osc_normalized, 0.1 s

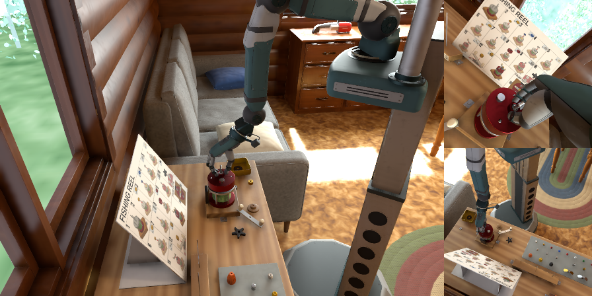R 417 334 142, -4 5 -100, 81 59 0, 17, tips 14 32 123, 21 65 125, 3 63 124. Base. Camera -72 1126 839, 44 -72 -54, -86 -51 -1

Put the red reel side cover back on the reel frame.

[0.001, 0.001, -0.016, 0.000, 0.000, 0.000, 0.95, 0.000, 0.000, 0.000, 0.000, 0.000, 0.000, 0.000, 0.000, 0.000, 0.000, 0.000, 0.000]
